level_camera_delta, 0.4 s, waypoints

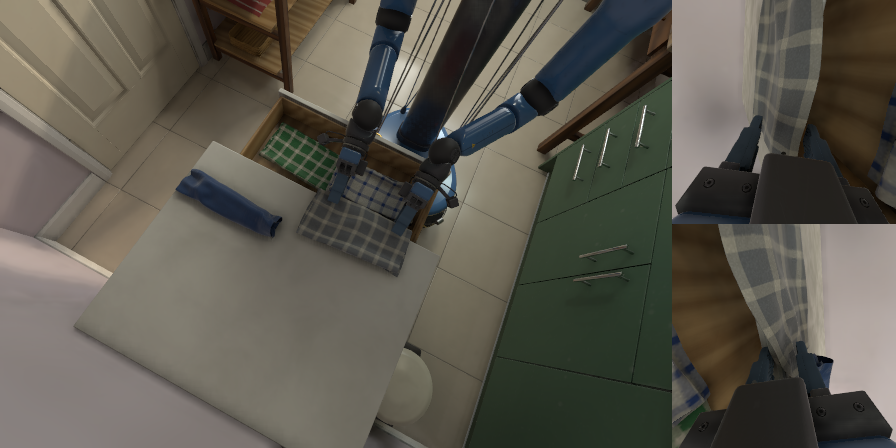R 58 732 297, -34 38 -86, -14 -93 -35, 32. L 219 740 221, -48 38 -79, 19 93 32, 55. Base. Camera 1521, 8 95 30, 100 -8 0

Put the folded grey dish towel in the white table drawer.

R500495501500500501490 L503494506500501500471 B500500500
